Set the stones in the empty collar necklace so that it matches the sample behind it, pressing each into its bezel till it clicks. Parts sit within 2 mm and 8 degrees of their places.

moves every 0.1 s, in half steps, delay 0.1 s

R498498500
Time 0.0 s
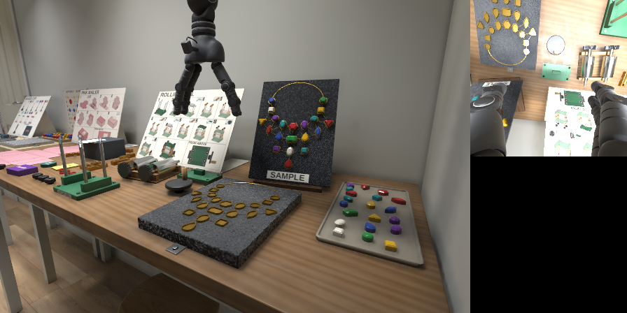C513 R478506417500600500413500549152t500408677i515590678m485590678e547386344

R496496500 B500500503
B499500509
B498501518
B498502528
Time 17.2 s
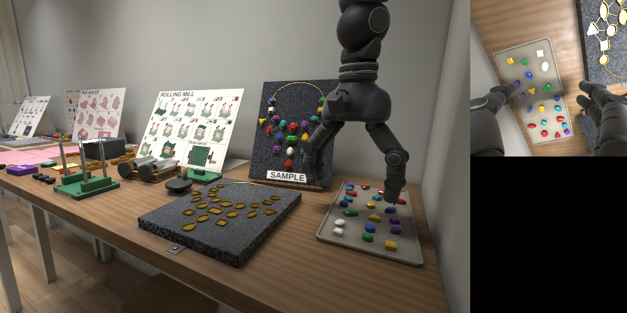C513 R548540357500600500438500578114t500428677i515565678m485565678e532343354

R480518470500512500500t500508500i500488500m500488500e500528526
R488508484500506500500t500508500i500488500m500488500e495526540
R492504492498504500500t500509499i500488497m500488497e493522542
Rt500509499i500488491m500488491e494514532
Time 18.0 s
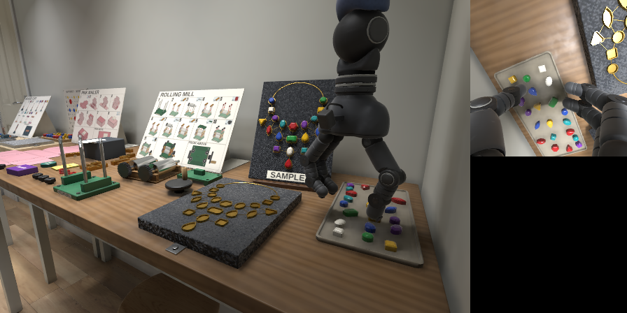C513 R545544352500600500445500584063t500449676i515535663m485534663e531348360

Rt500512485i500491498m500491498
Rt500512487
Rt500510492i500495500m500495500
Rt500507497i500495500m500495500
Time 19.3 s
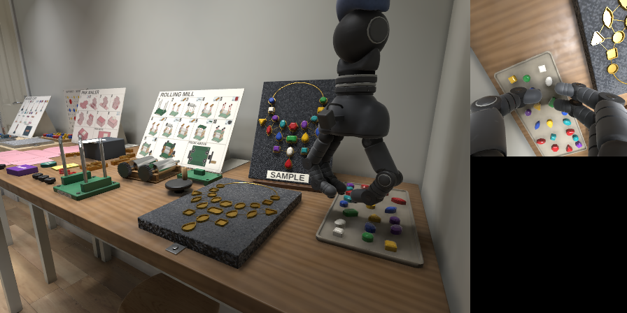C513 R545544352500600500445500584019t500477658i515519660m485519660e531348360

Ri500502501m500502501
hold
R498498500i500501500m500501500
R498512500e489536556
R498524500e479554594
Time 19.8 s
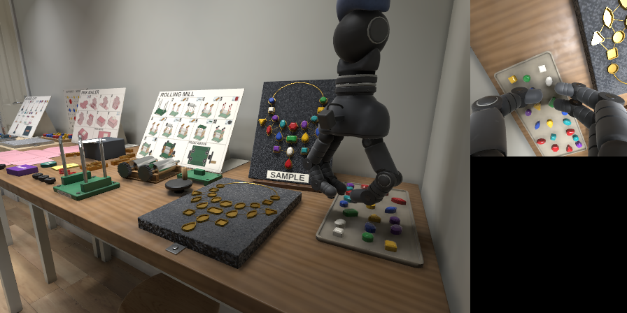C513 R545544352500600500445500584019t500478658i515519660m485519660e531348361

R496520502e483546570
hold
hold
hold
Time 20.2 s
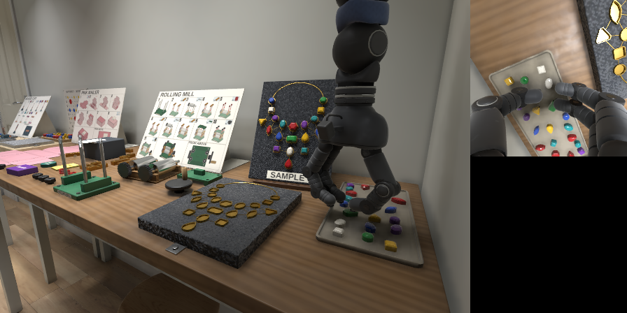C513 R545548352500600499445500584019t500478658i515520660m485520660e528354372

hold
hold
hold
hold
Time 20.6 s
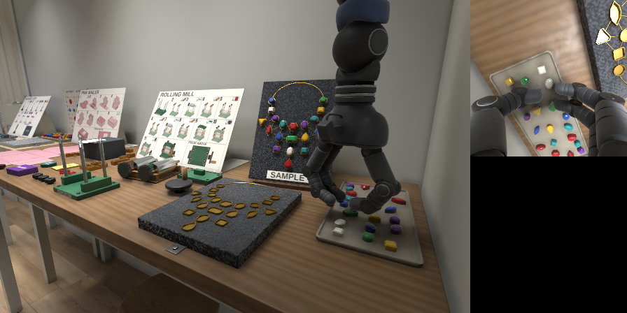C513 R545548351500600500445500584019t500478658i515520660m485520660e528354372

R498498500
R498502500500498500500
R498510500502496500500e492530532
R498518500502494498500e485546550
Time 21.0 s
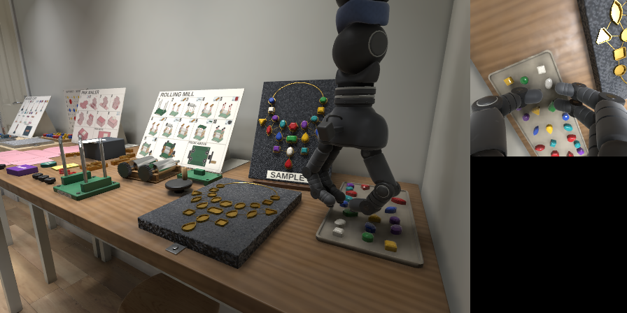C513 R545549352500600500444500583019t500478658i515520660m485520660e528355373

R498524500500496498500e483550552
R496524502500496500500e485550544
R496520502500498500500e488542534
R498512500e488536532
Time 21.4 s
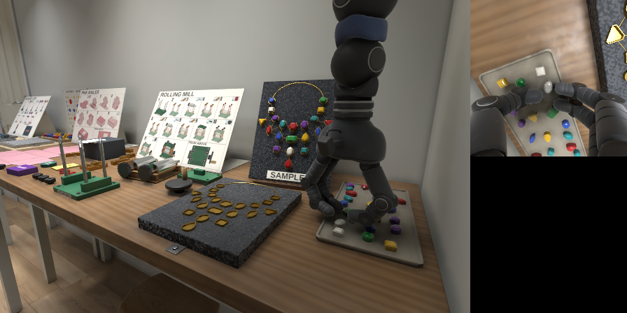C513 R545554352500600500442500581019t500478658i515520660m485520660e525362381

R496508496e488530528
R498502498
hold
hold
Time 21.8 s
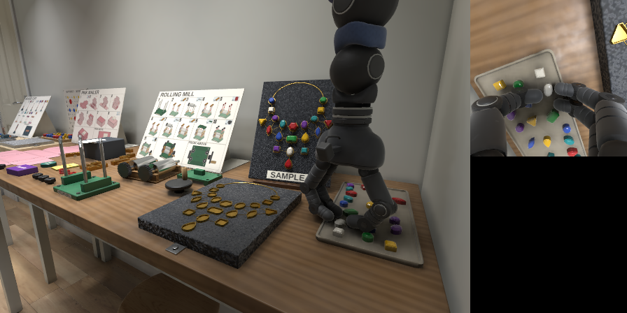C513 R545556352500600500442500581018t500478658i515519659m485520660e524366385

Rt500505500i500496501m500495500
hold
Rt500505500i500496501m500495500
Rt500504500i500496501m500495500
Rt500503500i500496500m500495500
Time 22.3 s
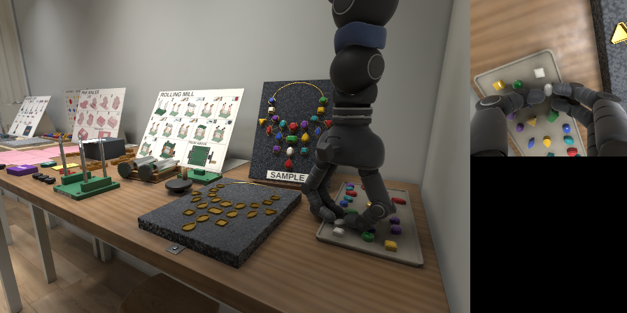C513 R545556352500600500442500581010t500483658i515515660m485515660e524367385

Rt500498500i500501500m500495500
Rm500495500
Rt500501499i500498499m500499499
Rt500505498i500497499m500499498
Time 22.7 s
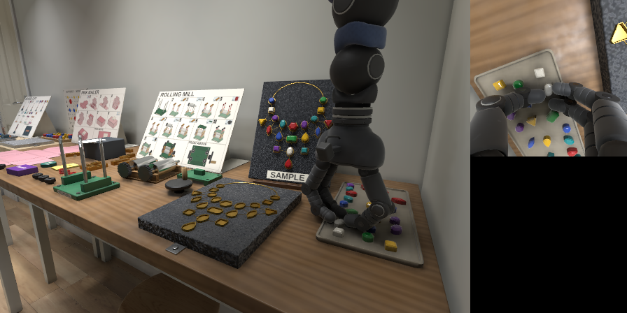C513 R545556352500600500442500581007t500483659i515515660m485510660e524367385

Ri500496499
Rm500499499
Rt500505498i500495499
Ri500495498m500498500
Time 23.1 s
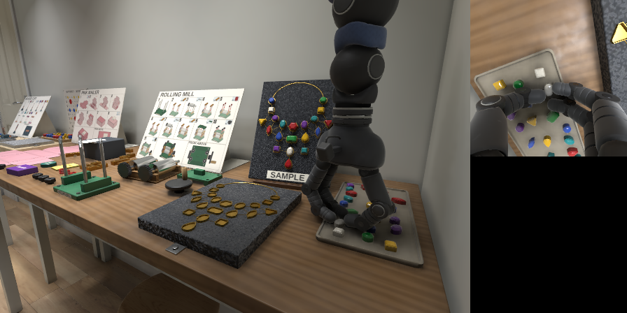C513 R545556352500600500442500581006t500484659i515515660m485509659e524366385

Rt500506497i500494497
hold
Rt500507496i500492497m500498499
hold
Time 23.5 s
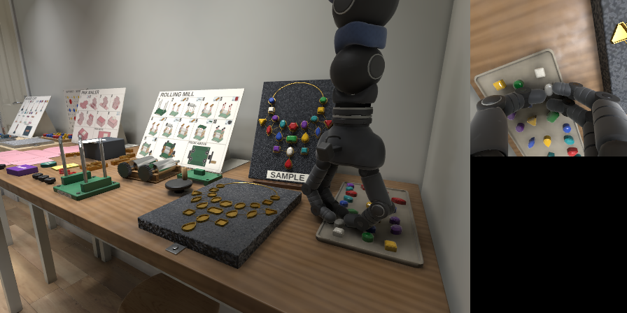C513 R545556352500600500442500581004t500484659i515515660m485507658e524366385

R498492500
R498482500
R486472498500498500500e500484498
R462466497500494500500i500490495m500499500e496476506
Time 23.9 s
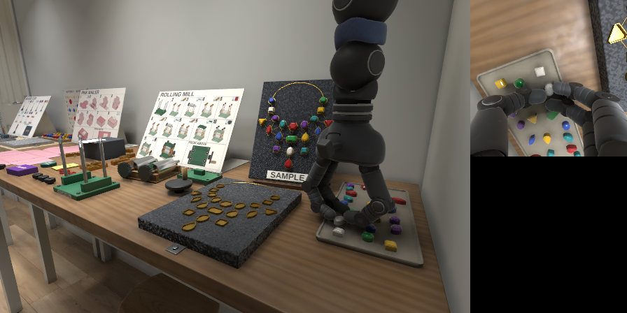C513 R545555352500600500442500581003t500485659i515515661m485506658e524365384

R432466499500492500500e496470504
R402466499500488500500
R380474500500484500500
R372486500500482500500
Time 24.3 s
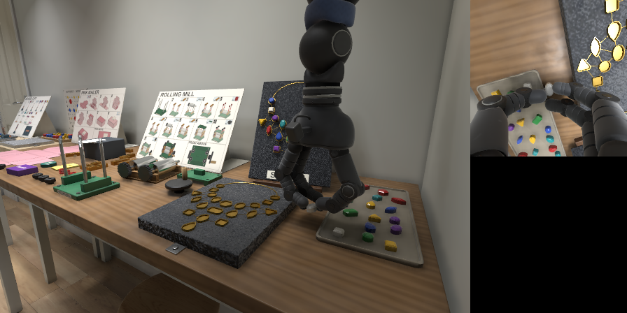C513 R532548352500600500437500578003t500485659i515515661m485505658e524356383

R368498500500482502500
R368500500500480502500
R376498502500482500500
R392500500498484500500
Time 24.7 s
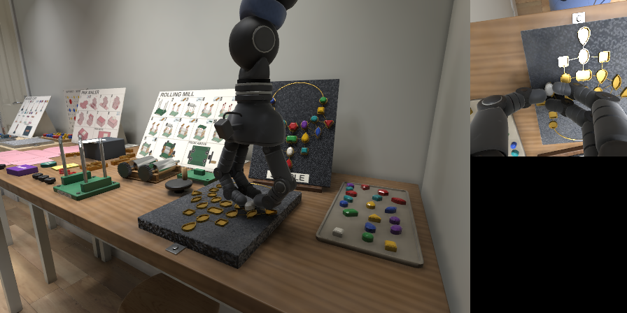C513 R501546351500600500426500567003t500485659i515515661m485505658e523356384

R414500499500488502500
R436502499500492502500
R460504499
R478502498500498502500
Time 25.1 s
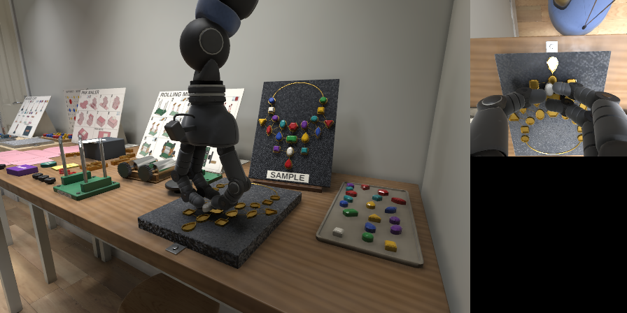C513 R485547352500600500421500561003t500485659i515515661m485505658e523362387

R490500498
R496498498500498500500
Rt500506497i500489494
hold
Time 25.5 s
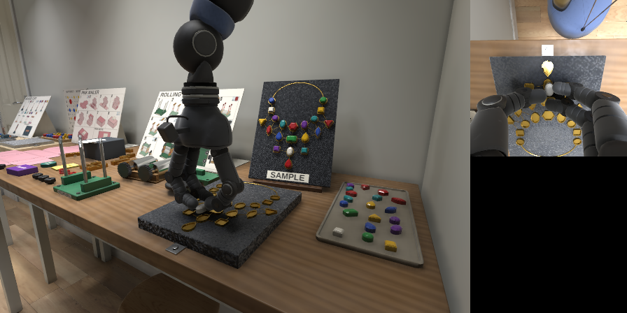C513 R483547351500600500420500560003t500485659i515515661m485505658e522363387

hold
hold
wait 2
R500498498
hold
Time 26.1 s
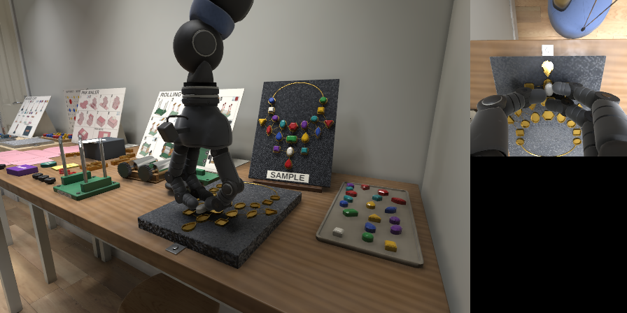C513 R483547351500600500420500560003t500485659i515515661m485505658e522363387

hold
R498498498
hold
R498500498
R500504498
R500508496
R500510496
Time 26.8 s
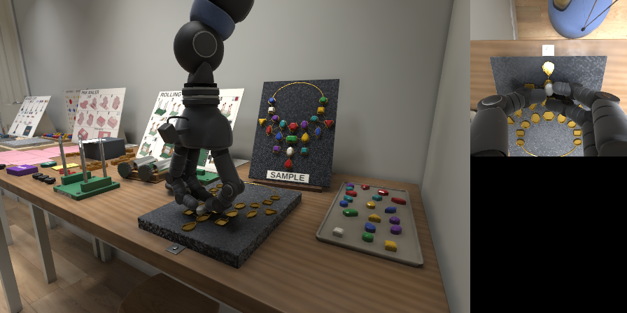C513 R483548351500600500420500560003t500485659i515515661m485505658e522364388

R498508498
R498508500
R500506498t500505498i500492495
R500504498t500502499i500497498
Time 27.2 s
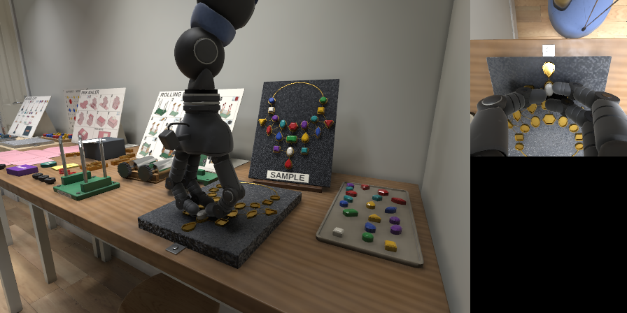C513 R483550351500600500420500560003t500485659i515515661m485505658e522367389

Rt500499500i500501501m500501500
Rt500498500i500502501m500502500
Rt500496500i500504501m500504500
Rt500495500i500505500m500505500
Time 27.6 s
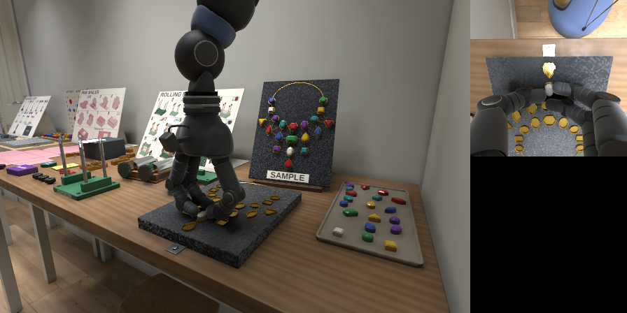C513 R483551351500600500420500560004t500484659i515516661m485506658e522367389

Rt500494500i500507500m500511501
Rt500498500m500510502
Ri500502499m500508502
Ri500498499
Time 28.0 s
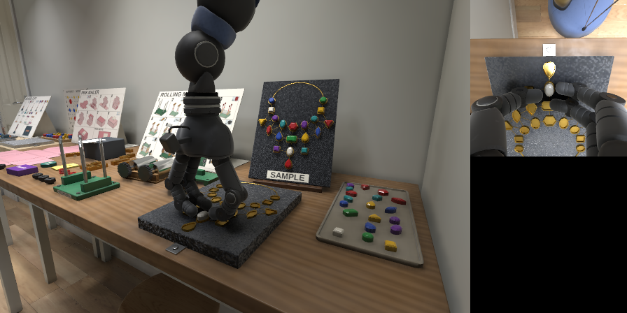C513 R483551351500600500420500560018t500478659i515521661m485515658e522368389

Rm500502501
hold
Rt500500499
Ri500499500
hold
R498496498
R496484500504500504500
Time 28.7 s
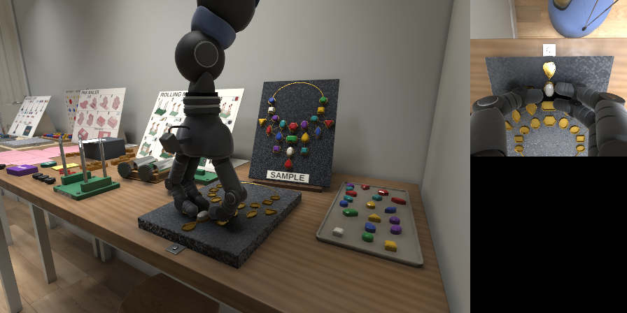C513 R483551351500600500420500560017t500479658i515519660m485519660e522368389

R492474500508500508500
R478478504510500510500
R464490509508500510500
R472502508506500508500
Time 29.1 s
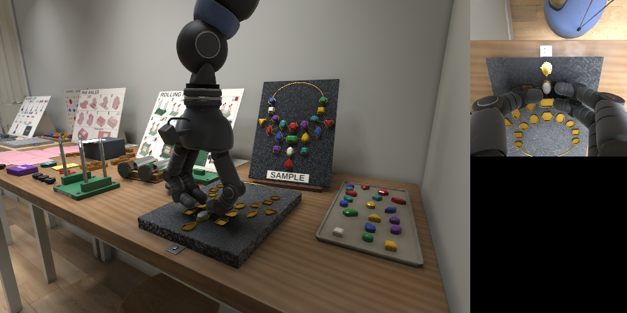C513 R481548352495600504420494560017t500479658i515519660m485519660e522365388

R488510504
R498514500
R498516498500500500500t500500501
R498516498
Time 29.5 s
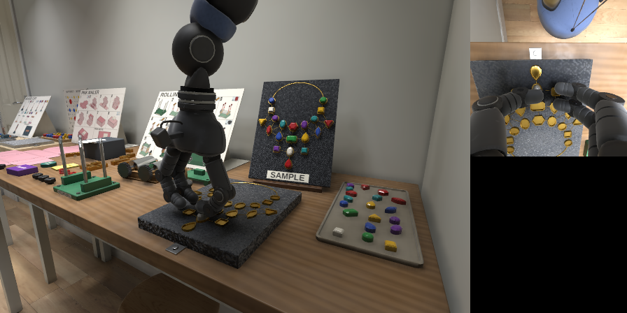C513 R478549353492599506420490560017t500480657i515519660m485519660e522368389

R496514500t500498504
Rt500496506
R494512502t500495507
Rt500494508
hold
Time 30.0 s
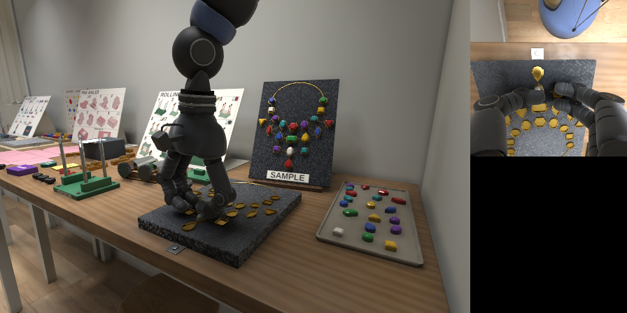C513 R478550352493600506420491559014t500483654i515519660m485519660e521369389

R494510502t500493509
R492498504496500496500t500492509
R496488502492502490500t500493506
R516484496492510488500t500496504
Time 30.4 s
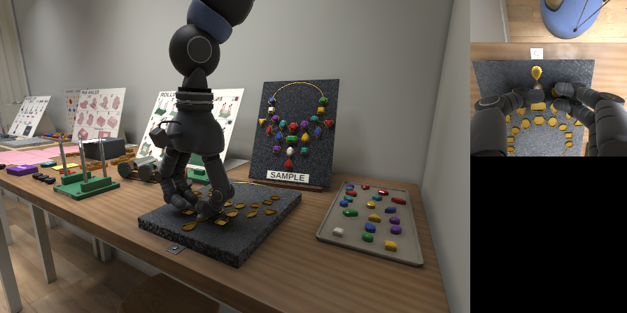C513 R478549353495600503420494560016t500480659i515519660m485519660e522367389

R544484487494522492500
R570488479498536496500t500502498
R590494471500548498500t500503497
R606496468500554500500
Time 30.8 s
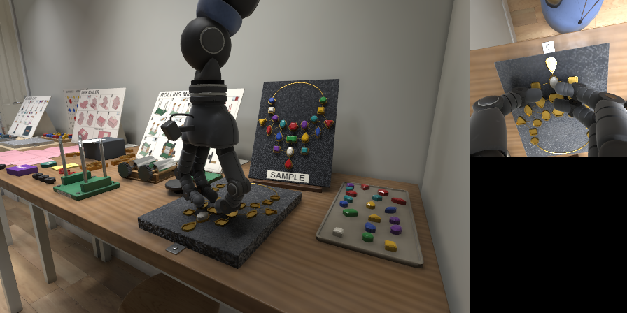C513 R489547350501600500433500575019t500478661i515519660m485519660e522362387

R612496468502556500500
R614496468502558498500
R612498468500558498500
R612498468500558498500
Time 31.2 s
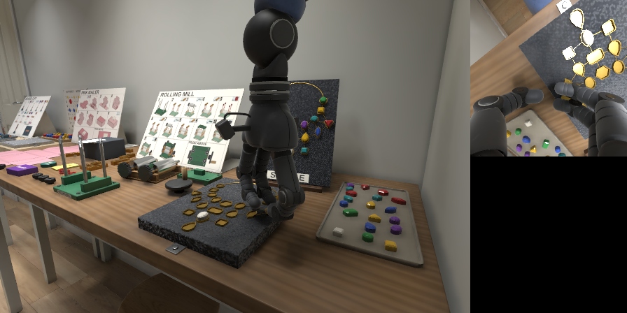C513 R513546343501600500470500595017t500480659i515519660m485519660e523359386

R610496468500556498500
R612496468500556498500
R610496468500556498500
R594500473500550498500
